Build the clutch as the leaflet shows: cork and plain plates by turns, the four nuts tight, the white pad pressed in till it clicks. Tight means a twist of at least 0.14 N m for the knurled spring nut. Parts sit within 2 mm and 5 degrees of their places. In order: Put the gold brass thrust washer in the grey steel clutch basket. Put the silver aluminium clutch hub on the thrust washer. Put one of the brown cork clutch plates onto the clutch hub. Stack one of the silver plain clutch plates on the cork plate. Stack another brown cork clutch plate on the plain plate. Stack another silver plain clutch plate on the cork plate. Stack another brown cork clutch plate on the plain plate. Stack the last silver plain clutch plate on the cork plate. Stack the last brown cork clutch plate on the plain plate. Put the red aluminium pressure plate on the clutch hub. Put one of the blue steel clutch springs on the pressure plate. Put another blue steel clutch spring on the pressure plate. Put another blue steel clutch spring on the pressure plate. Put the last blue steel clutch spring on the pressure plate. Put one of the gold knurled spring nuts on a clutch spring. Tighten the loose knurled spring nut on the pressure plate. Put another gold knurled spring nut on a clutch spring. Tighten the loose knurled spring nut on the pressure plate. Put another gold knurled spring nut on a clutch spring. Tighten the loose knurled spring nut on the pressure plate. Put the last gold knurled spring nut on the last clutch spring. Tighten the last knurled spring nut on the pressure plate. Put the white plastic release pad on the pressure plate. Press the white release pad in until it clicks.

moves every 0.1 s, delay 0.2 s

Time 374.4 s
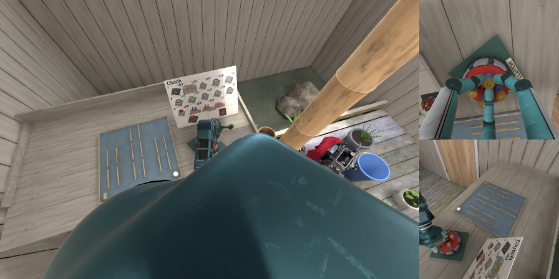C563 R502696349500600500458500409019t500483653i515509653m484509652e490639267 E447563

R499500500500511500500i495497497
R500500500500526500500t500504498i494496497m505497498
R500500500500541500500t500505497i493496496m505497497
R499500500500548500500t500506498m506496497
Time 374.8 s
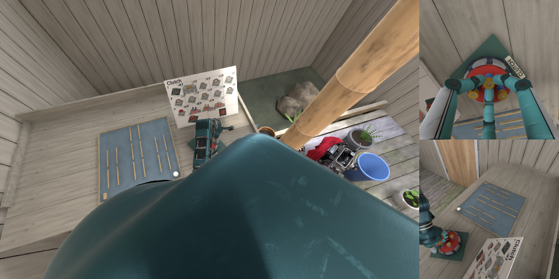C563 R502696349500600500445500416017t500483652i514508652m485509652e489639268 E447563

R499500501500549500500t500506497i493495496m507496496
R500499501500549500500t500507497i492495496m508495496
R500499501499549500500m508495496
R499499501499549500500i491494495m508495496
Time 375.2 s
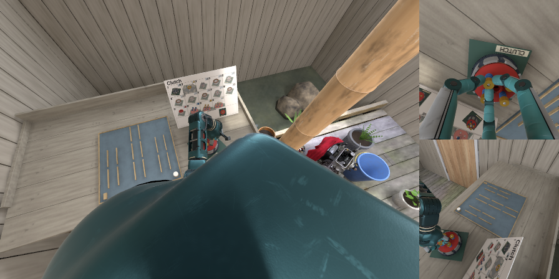C563 R502696349500600501404500472016t500483652i514508652m486508651e487636276 E447563

R500499501500549500500m508495496
R500499500500549500500
R500499500499549501500
R500499501499549501500
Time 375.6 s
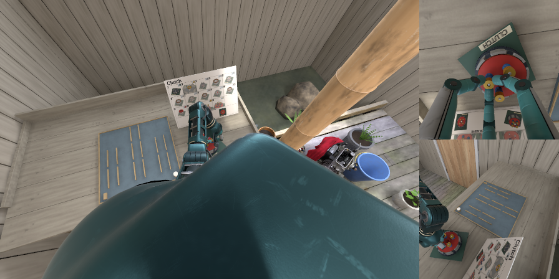C563 R502696349500600501410500544016t500483651i514508652m486508651e487628290 E447563

R500499500500546501500
R500499500500529501500
hold
R500499500500502500500t500506498i493495497m506495497
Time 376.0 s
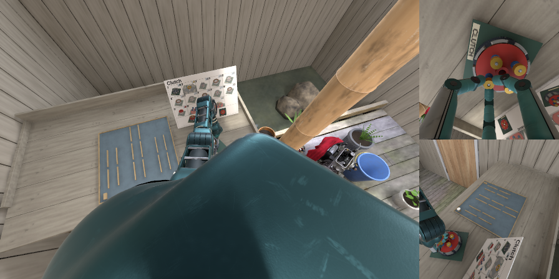C563 R502696349500600500457500590016t500483651i513508652m486508651e490617302 E447563

Rt500504498i495496497m504496497
Ri495496497m504496497
Rt500503499i496497498m504497498
R501499500500499501500t500501500i499499500m501499500
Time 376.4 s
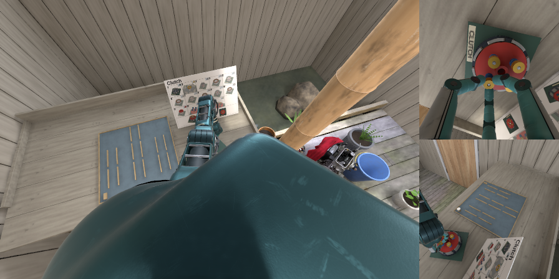C563 R502696349501600500461500592017t500483652i514508652m485508651e491615304 E447563

R500499500500494501500t500499500i501500500m500500501
R500500500500477500500m499501500
R500500500500459500500t500498500i501501500m498501500
R499500499500450500500
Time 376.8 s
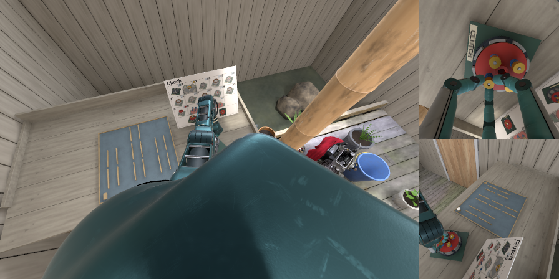C563 R502696349499600500454500589019t500482652i515509652m485509652e491615303 E447563

R499500499500449499500m499500500
R500501499501449499500
R500501499501449500500i502501500
R500500499500450500500
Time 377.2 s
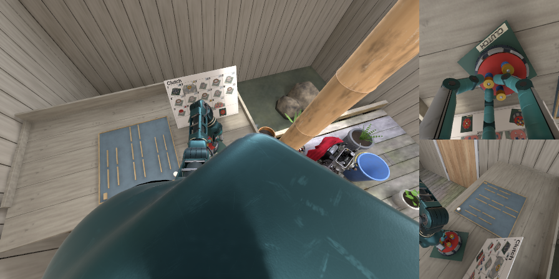C563 R502696349500600500406500535022t500480652i516509653m483510652e487626292 E447563

R500500499500449499500t500499500m499500500
R500500499500449500500
R500501499500449500500m499501500
R500501499501449500500t500499500
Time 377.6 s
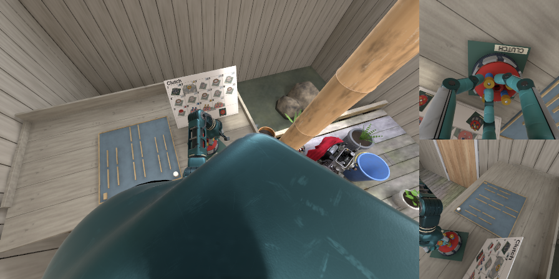C563 R502696349500600499408500460024t500480652i518510653m483510652e487635278 E447563

R500500499501453500500i501500500
R501499500501471500500
hold
R500501500500498500500
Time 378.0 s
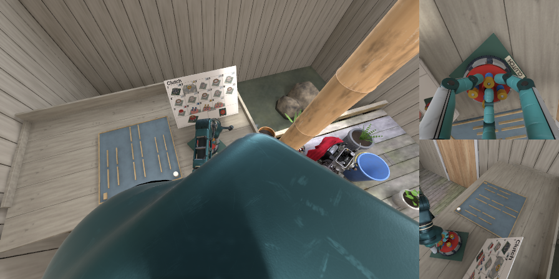C563 R502696349500600500456500410025t500479652i518510653m482510652e489639268 E447563

hold
hold
hold
hold
hold
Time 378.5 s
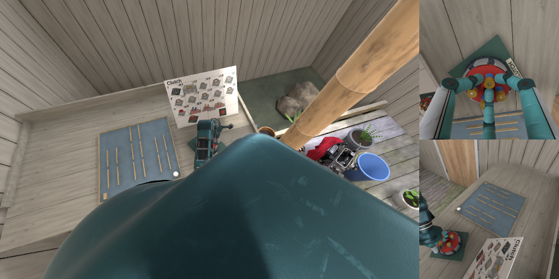C563 R502696349501600500460500409026t500479652i518511653m482510652e490639267 E447563

R500500499
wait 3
Rt500504500i495497500m503498500
R500500500500501501500
Rt500504501m503498501
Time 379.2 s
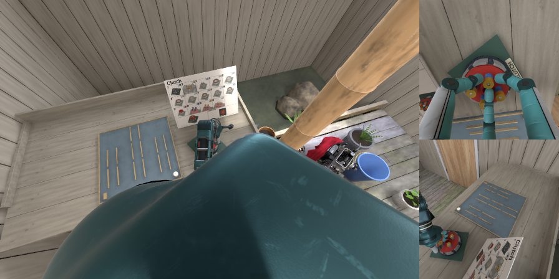C563 R502696349500600500459500409025t500479652i518511653m482510652e490640267 E447563

R500500500500502500500t500501500i498499499m501500500
R500500500500506500500t500504497i494497496m505497497
R500500500500512500500t500507495i490494494m509495494
R499500500500526500500t500508496m509495495
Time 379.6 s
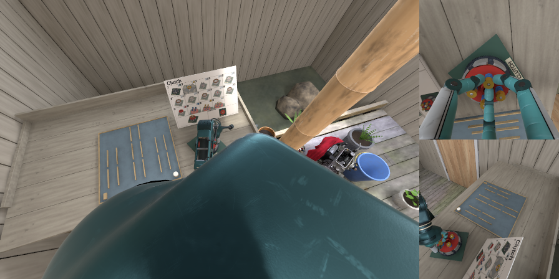C563 R502696349500600500457500410019t500482653i515508653m485509653e490640267 E447563

R499500500500541500500t500506498i493496497m507496497
R500499500500548500500t500505498i495497497m505497497
R500499500499549500500t500506498i494496497m507496497
R500500500499549499500t500507497i492495496m508495496
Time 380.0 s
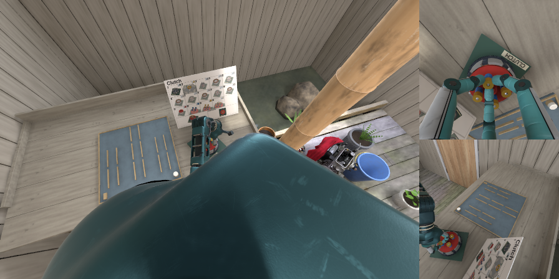C563 R502696349499600500421500439017t500482652i513508652m485508651e488638270 E447563

R500499501500550499500m509494495
R500499500500549500500
R500499500500549500500
R501499500499549500500
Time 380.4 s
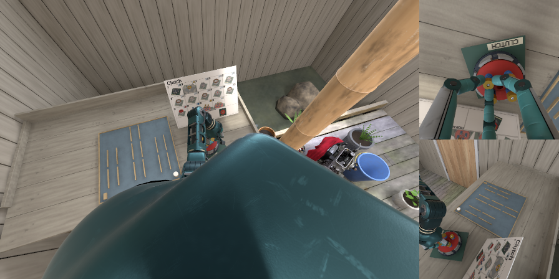C563 R502696349500600501400500508016t500483652i513508652m485508651e486632282 E447563

R501499500499549501500
R501499500500550501500
R501499499500546500500
R501499499499529500500
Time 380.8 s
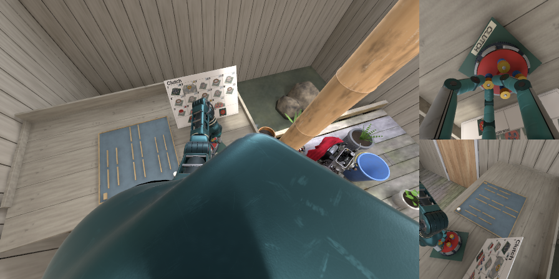C563 R502696349500600500432500573016t500483652i513508652m485508651e488622296 E447563

hold
hold
hold
R500499499501499500500t500503499i495497498m504497498
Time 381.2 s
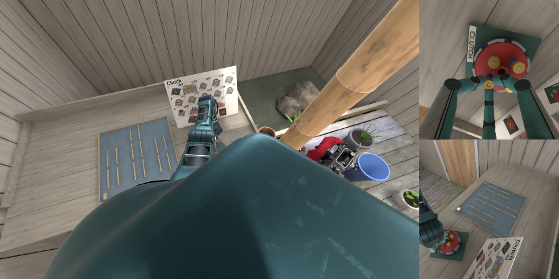C563 R502696348500600499461501592016t500483651i513508652m485508651e491615303 E447563

R500500500501494500500t500499500i499500500m501500500
R500500500501476501500i501500500m499500500
R500500500501458501500t500498500i501501500m499501500
R500500499500451500500i501501499
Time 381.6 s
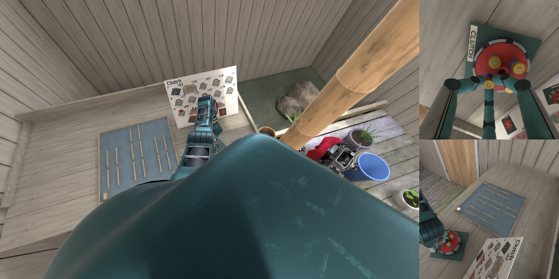C563 R502696349500600500454500589018t500482652i514508653m485509652e491616303 E447563

R500500500500449499500
R500501500501448499500
R499501499501448500500
R500500499500449500500i502501500
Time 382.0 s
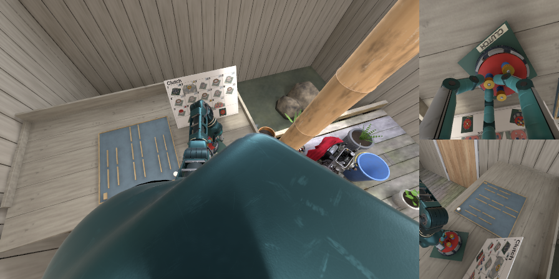C563 R502696349500600500406500535021t500481652i516509652m484510652e487626292 E447563

R500500499500449500500t500499500m499501500
R500500499501449500500i502501501
R500500499501449500500t500498501
R500500500501449500500m499501501
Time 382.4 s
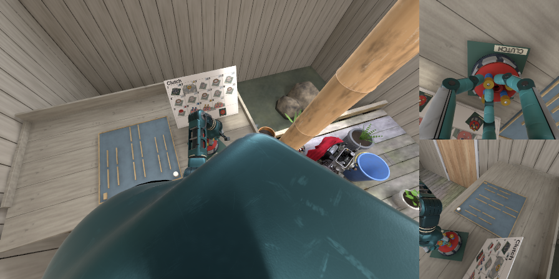C563 R502696349499600499409499460023t500480652i517510652m483510652e487635278 E447563

R500500500501453500500
R501500500501471500500
R501500500501489500500
R500500500500498500500
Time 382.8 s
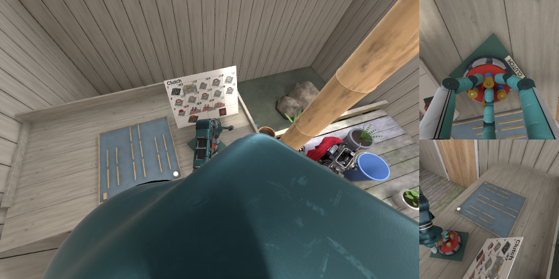C563 R502696349500600500456500410026t500479653i518511653m482511653e489639268 E447563

hold
Rt500503500i497498500m503498500
Rt500506500i495497500m505497500
R500501499500501500500
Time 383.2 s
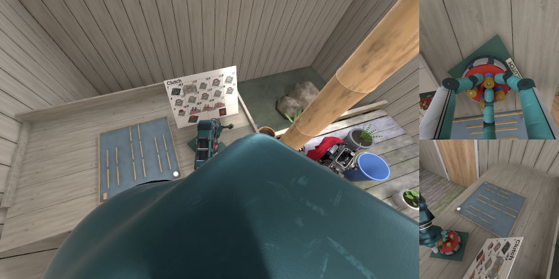C563 R502696349500600500460500408026t500479653i518510653m482511653e490640267 E447563

R500501500500502500500t500504499i495497498m505497498
R500500499500502500500t500506496i492495495m508496495
R500500500500505500500t500508495i490494494m509495494
R500500500500512500500m509495495
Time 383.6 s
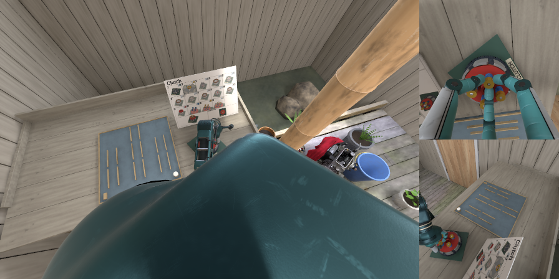C563 R502696349500600500459500409018t500483653i515508653m486508653e490640267 E447563

R500500500499527500500
R500500500499541500500
R500499500500548500500
R499499500500550500500
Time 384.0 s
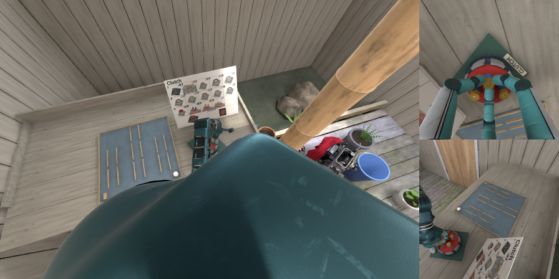C563 R502696349500600500434499425016t500483652i514508652m486508652e489639269 E447563

R500499500500550500500
R500499500500549500500
R500499500500549500500
R500499500499550500500
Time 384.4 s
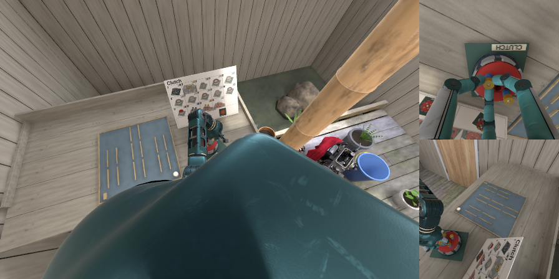C563 R502696349499600501401499489016t500483652i514508652m486508652e487634279 E447563

R500499500499549500500
R500499500499549500500
R500499500500549500500
R501499499500546500500m509494495
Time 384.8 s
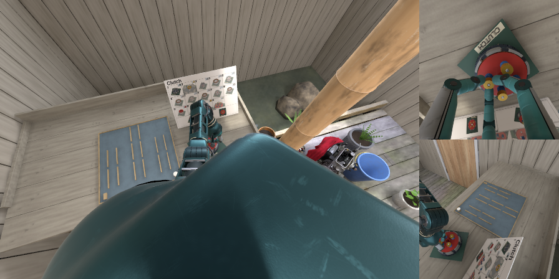C563 R502696349500600501419500559016t500483652i514508652m486508652e487625293 E447563

R501499499499529500500
R500499499499511500500
hold
hold
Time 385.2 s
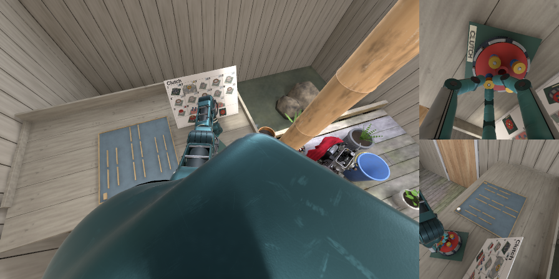C563 R502696349500600500461500592016t500483651i514508652m486508652e491615303 E447563

R500499499500498500500t500505498i493496496m507495496
R501500500500494500500t500502499i498498499m502498499
R500500500501477500500t500499500i501500500m499500500
R500500500501459500500t500499500m499501500
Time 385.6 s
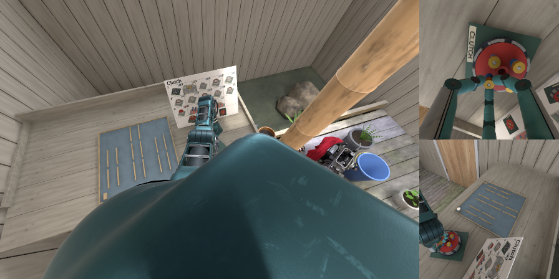C563 R502696349500600500460500592017t500483652i514508652m486508652e491615303 E447563

R500500499500450500500t500498500i501501500m498501500
R500500499500449500500
R499500499500449500500
R500500500500449499500
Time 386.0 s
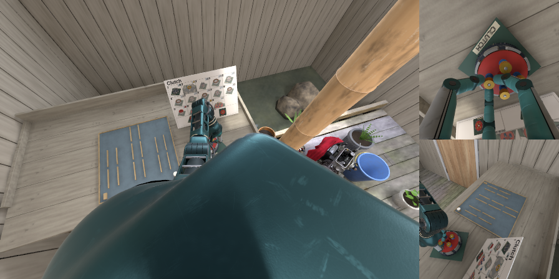C563 R502696349499600500415500553021t500481652i516509652m484509652e488623295 E447563

R500500500501449499500
R500500499501449500500i502501500m499501500
R500500499500450500500
R500500499500450500500t500499500
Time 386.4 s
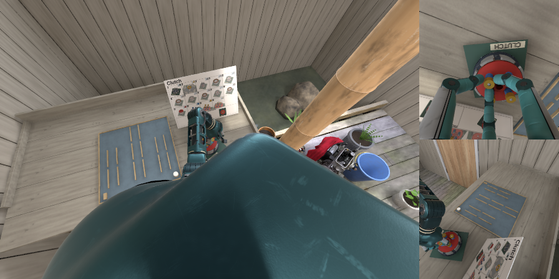C563 R502696349500600500402500479022t500481652i516509652m483510652e486633281 E447563

R500501499500449500500
R500501500501453500500
R501500500501471500500m499500500
Ri501500500
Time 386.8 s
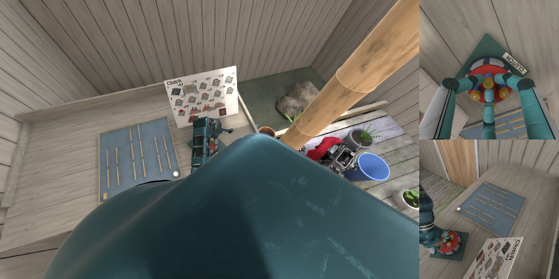C563 R502696349500600499444500417024t500480652i518510652m482510652e489639270 E447563

R500500500t500499500
R500500500500500500500
R500500500
Rt500501500i498499500m502499500
Rt500503500i496498500m503498500
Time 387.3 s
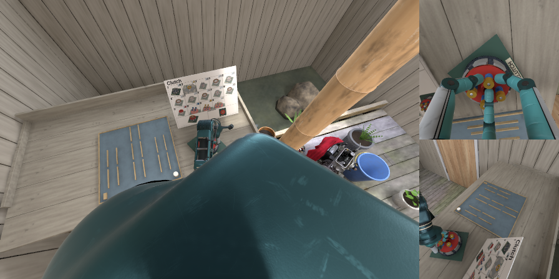C563 R502696349500600500458500409026t500479652i518511652m482511652e490640267 E447563

Rm503498500
R500500500500501500500t500503500i496498500m504498500
R500500500500503500500t500503501
R500500500500506500500t500501499i497498498m503498498
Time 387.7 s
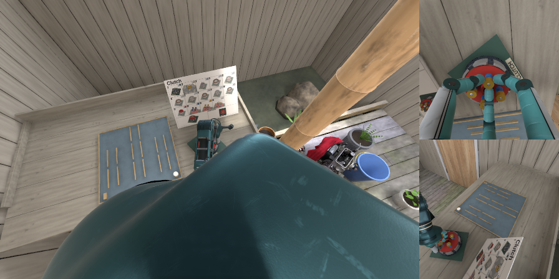C563 R502696349500600500458500409020t500481652i515509652m484509652e490640267 E447563

R500500500500512500500t500504498i493496496m507496496
R500500500500526500500t500506497i491495495m509495495
R499500500500541500500t500506497
R499500500500548500500t500506497
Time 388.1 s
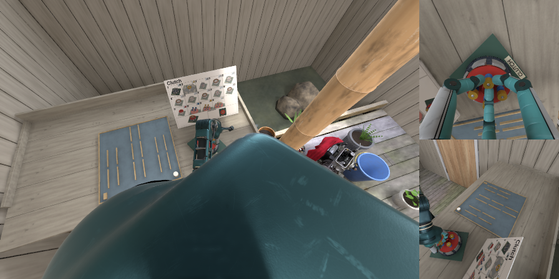C563 R502696349500600500445500416017t500482652i513508652m486508652e489639268 E447563

R500500500500549500500i491495495m509495495
R500499500500549500500t500506497
R500499500500549500500
R500499500499549500500
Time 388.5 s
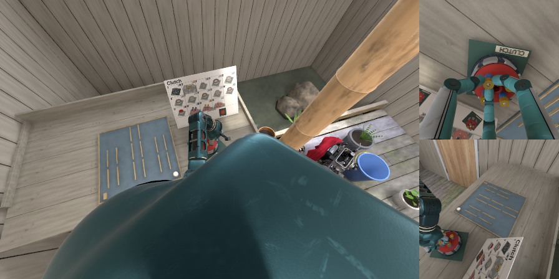C563 R502696349500600500404500472016t500483651i513508651m486508652e487636276 E447563

R500499500499549500500
R501499500500549500500
R501499500500549500500
R501499500500549501500
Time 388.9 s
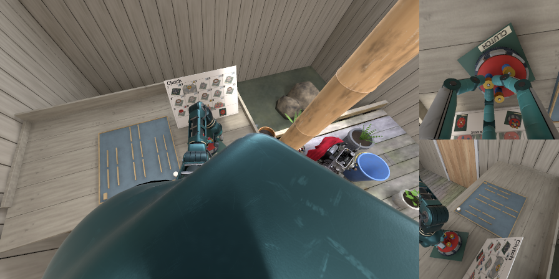C563 R502696349500600500410500544016t500483651i513508651m486508651e487628289 E447563

R501499500500545501500
R501499499499528500500
R501499499499511500500
hold
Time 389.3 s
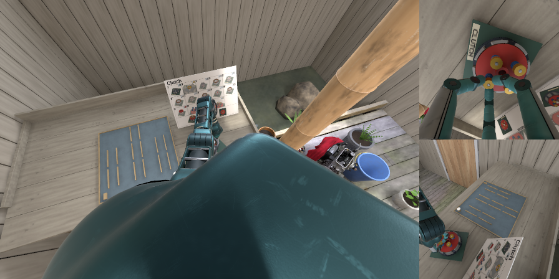C563 R502696349500600500457500590016t500483651i513508651m486508651e491617301 E447563

hold
R501499499501498501500t500504498i493496497m507496497
R501500500501494501500t500501499i498499499m502498499
R500500500500477500500t500499500i501500500m499500500
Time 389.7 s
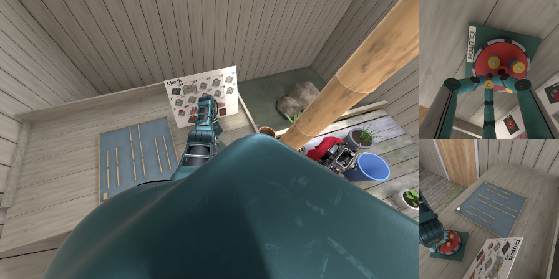C563 R502696349500600500461501592016t500483651i513508652m486508651e492615303 E447563

R500500500500458500500t500499500m499501500
R500500499501450500500t500499500i501500500
R499500499501449500500t500499500i500500499
R499500499501449499500
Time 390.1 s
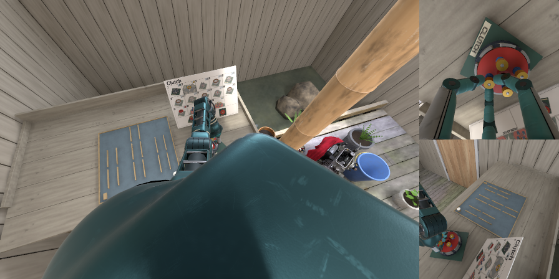C563 R502696349499600500427500568020t500482651i515509652m484509652e489620299 E447563

R500500500500449499500t500501500
R500501500500449500500t500501500m500500499
R500501500500449500500
R500500499501449500500
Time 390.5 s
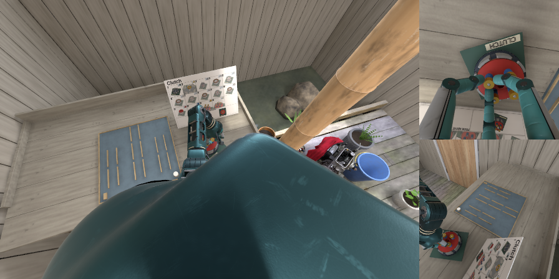C563 R502696349500600499400500498020t500482651i515509651m484509652e486631285 E447563

R500500499501449500500
R500500499501450500500
R500500500501453500500
R500500500501471500500
